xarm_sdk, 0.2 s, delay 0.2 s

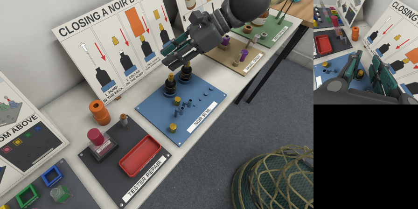R 590 519 168, 27 70 -65, 93 -36 0, 30. Base. Camera 241 729 524, 51 -23 -83, -44 -90 -2
arm.set_servo_cartesian([590.3, 518.7, 167.8, -180.0, -49.1, 68.8])
arm.set_gripper_position(231)
base.move(0.0, 0.0, 0.0)

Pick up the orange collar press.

arm.set_servo_cartesian([591.0, 545.2, 164.1, -180.0, -48.8, 68.0])
arm.set_gripper_position(290)
